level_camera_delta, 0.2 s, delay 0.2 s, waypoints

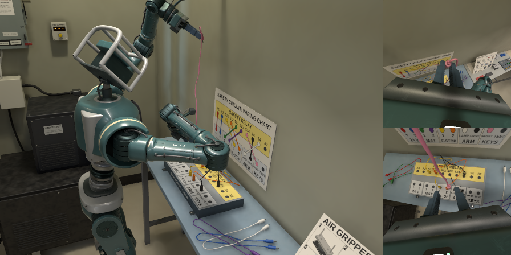R 12 632 1228, 42 81 40, 69 0 -72, 36. L 36 178 1278, 84 54 -9, -11 1 -99, 13. Base. Camera 1774, 1 42 91, 100 -3 0

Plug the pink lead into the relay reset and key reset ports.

R510520500500500501500 L500500500501499500487 B500500500
